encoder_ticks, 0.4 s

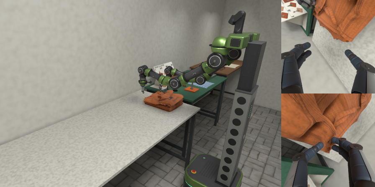R joints -11 36 67 -12 -107 -43, 712 -84 906, 37 32 -87, 50 72 48, 20, tips 0 -20 146, 12 17 147, -12 17 147. L joints 4 46 59 4 -103 -67, 765 172 987, 31 -62 -72, -32 65 -69, 90, tips 0 54 146, 12 -53 147, -12 -52 147. Torso joints 638. Base. Camera -378 1723 1670, 57 -74 -36, -79 -62 3
1921,2453,2812,1909,835,1557,20,0,-20,146,12,17,147,-12,17,147,2092,2572,2719,2088,872,1288,90,0,54,146,12,-53,147,-12,-52,147,638,0,0,2048

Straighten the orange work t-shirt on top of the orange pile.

1935,2475,2812,1925,817,1481,30,0,-24,146,12,24,147,-12,24,147,2092,2572,2719,2088,872,1288,90,0,54,146,12,-53,147,-12,-53,147,638,0,0,2048
